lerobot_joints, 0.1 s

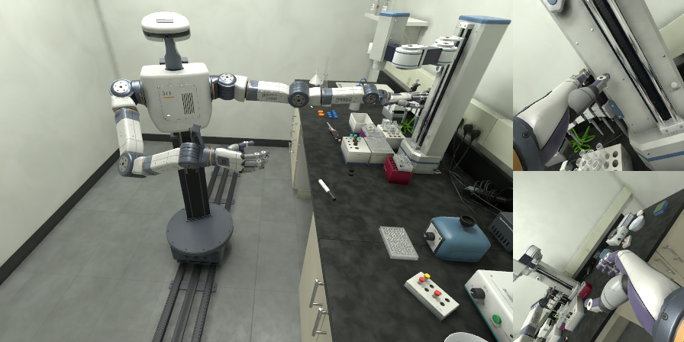R joints 53 -1 -45 78 80 -34 54, 583 231 264, -32 95 0, 95 32 0, 68, tips 15 6 124, 21 88 126, 4 88 125, -12 89 121, -28 91 108. L joints 69 70 3 15 -2 -22 22, 384 1031 223, 22 59 -77, -17 -76 -63, 48, tips 69 -88 87, 34 -145 95, 5 -157 97, -23 -148 93, -49 -122 85. Torso joints 711. Base. Camera 1298 22 705, -78 23 -58, 27 96 1
{"right_j1.pos": 53.4, "right_j2.pos": -0.9, "right_j3.pos": -44.5, "right_j4.pos": 78.4, "right_j5.pos": 79.7, "right_j6.pos": -33.6, "right_j7.pos": 54.0, "right_grip.pos": 70, "right_thumb_x.pos": 14.7, "right_thumb_y.pos": 5.7, "right_thumb_z.pos": 124.5, "right_index_x.pos": 20.7, "right_index_y.pos": 88.4, "right_index_z.pos": 125.6, "right_middle_x.pos": 4.2, "right_middle_y.pos": 88.0, "right_middle_z.pos": 125.3, "right_ring_x.pos": -12.1, "right_ring_y.pos": 89.0, "right_ring_z.pos": 121.5, "right_little_x.pos": -27.6, "right_little_y.pos": 90.9, "right_little_z.pos": 108.3, "left_j1.pos": 69.0, "left_j2.pos": 69.5, "left_j3.pos": 3.5, "left_j4.pos": 14.5, "left_j5.pos": -1.6, "left_j6.pos": -21.5, "left_j7.pos": 22.3, "left_grip.pos": 50, "left_thumb_x.pos": 68.9, "left_thumb_y.pos": -87.7, "left_thumb_z.pos": 86.8, "left_index_x.pos": 34.4, "left_index_y.pos": -145.0, "left_index_z.pos": 94.7, "left_middle_x.pos": 5.3, "left_middle_y.pos": -157.1, "left_middle_z.pos": 97.4, "left_ring_x.pos": -23.0, "left_ring_y.pos": -147.5, "left_ring_z.pos": 93.0, "left_little_x.pos": -49.1, "left_little_y.pos": -121.6, "left_little_z.pos": 84.8, "t1.pos": 711.4, "forward.pos": 0.0, "left.pos": 0.0, "turn_left.pos": 0.0}

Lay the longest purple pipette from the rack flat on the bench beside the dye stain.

{"right_j1.pos": 53.3, "right_j2.pos": -0.9, "right_j3.pos": -44.5, "right_j4.pos": 78.4, "right_j5.pos": 79.7, "right_j6.pos": -33.6, "right_j7.pos": 54.0, "right_grip.pos": 70, "right_thumb_x.pos": 14.8, "right_thumb_y.pos": 5.4, "right_thumb_z.pos": 124.4, "right_index_x.pos": 20.7, "right_index_y.pos": 88.2, "right_index_z.pos": 125.6, "right_middle_x.pos": 4.2, "right_middle_y.pos": 87.8, "right_middle_z.pos": 125.2, "right_ring_x.pos": -12.2, "right_ring_y.pos": 89.7, "right_ring_z.pos": 121.5, "right_little_x.pos": -28.1, "right_little_y.pos": 91.7, "right_little_z.pos": 108.3, "left_j1.pos": 68.6, "left_j2.pos": 69.6, "left_j3.pos": 3.6, "left_j4.pos": 15.1, "left_j5.pos": -1.2, "left_j6.pos": -22.0, "left_j7.pos": 22.1, "left_grip.pos": 49, "left_thumb_x.pos": 69.1, "left_thumb_y.pos": -88.0, "left_thumb_z.pos": 86.3, "left_index_x.pos": 34.0, "left_index_y.pos": -145.7, "left_index_z.pos": 94.1, "left_middle_x.pos": 5.5, "left_middle_y.pos": -156.0, "left_middle_z.pos": 98.5, "left_ring_x.pos": -23.0, "left_ring_y.pos": -145.5, "left_ring_z.pos": 96.0, "left_little_x.pos": -49.1, "left_little_y.pos": -123.1, "left_little_z.pos": 82.3, "t1.pos": 711.4, "forward.pos": 0.0, "left.pos": 0.0, "turn_left.pos": 0.0}
